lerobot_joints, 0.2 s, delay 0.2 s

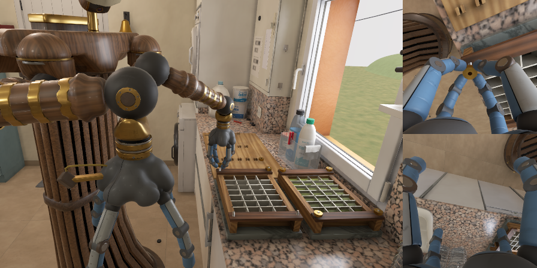R joints 74 96 -81 106 98 -97 -57, 615 -469 323, 0 0 -100, 0 100 0, 195, tips 0 -110 179, 109 0 179, 0 109 179, -109 0 179. L joints -54 103 112 134 -84 -66 156, 487 264 130, 0 0 -100, 57 82 0, 25, tips 0 22 179, 22 -1 179, -1 -22 179, -22 1 179. Torso joints 426. Base. Camera 895 -788 697, -41 84 -35, 89 45 4
{"right_j1.pos": 73.6, "right_j2.pos": 95.8, "right_j3.pos": -81.3, "right_j4.pos": 105.9, "right_j5.pos": 97.9, "right_j6.pos": -96.6, "right_j7.pos": -56.8, "right_grip.pos": 100, "right_thumb_x.pos": 0.0, "right_thumb_y.pos": -109.6, "right_thumb_z.pos": 178.9, "right_index_x.pos": 109.4, "right_index_y.pos": 0.0, "right_index_z.pos": 179.0, "right_middle_x.pos": 0.0, "right_middle_y.pos": 109.4, "right_middle_z.pos": 179.0, "right_ring_x.pos": -109.4, "right_ring_y.pos": 0.0, "right_ring_z.pos": 179.0, "left_j1.pos": -54.0, "left_j2.pos": 102.8, "left_j3.pos": 111.7, "left_j4.pos": 134.1, "left_j5.pos": -83.9, "left_j6.pos": -65.8, "left_j7.pos": 156.0, "left_grip.pos": 13, "left_thumb_x.pos": 0.0, "left_thumb_y.pos": 22.3, "left_thumb_z.pos": 178.7, "left_index_x.pos": 22.1, "left_index_y.pos": -0.5, "left_index_z.pos": 178.8, "left_middle_x.pos": -0.5, "left_middle_y.pos": -21.9, "left_middle_z.pos": 179.3, "left_ring_x.pos": -22.3, "left_ring_y.pos": 1.0, "left_ring_z.pos": 179.0, "t1.pos": 426.2, "forward.pos": 0.0, "left.pos": 0.0, "turn_left.pos": 0.0}

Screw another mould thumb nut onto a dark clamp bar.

{"right_j1.pos": 73.6, "right_j2.pos": 95.8, "right_j3.pos": -81.3, "right_j4.pos": 105.9, "right_j5.pos": 97.9, "right_j6.pos": -96.6, "right_j7.pos": -56.8, "right_grip.pos": 100, "right_thumb_x.pos": 0.0, "right_thumb_y.pos": -109.6, "right_thumb_z.pos": 178.9, "right_index_x.pos": 109.4, "right_index_y.pos": 0.0, "right_index_z.pos": 179.0, "right_middle_x.pos": 0.0, "right_middle_y.pos": 109.4, "right_middle_z.pos": 179.0, "right_ring_x.pos": -109.4, "right_ring_y.pos": 0.0, "right_ring_z.pos": 179.0, "left_j1.pos": -53.7, "left_j2.pos": 102.0, "left_j3.pos": 112.5, "left_j4.pos": 133.9, "left_j5.pos": -82.8, "left_j6.pos": -65.6, "left_j7.pos": 155.7, "left_grip.pos": 5, "left_thumb_x.pos": 0.0, "left_thumb_y.pos": 13.9, "left_thumb_z.pos": 174.6, "left_index_x.pos": 10.1, "left_index_y.pos": -1.0, "left_index_z.pos": 172.8, "left_middle_x.pos": -0.2, "left_middle_y.pos": -7.2, "left_middle_z.pos": 171.8, "left_ring_x.pos": -8.3, "left_ring_y.pos": 0.0, "left_ring_z.pos": 172.0, "t1.pos": 426.3, "forward.pos": 0.0, "left.pos": 0.0, "turn_left.pos": 0.0}
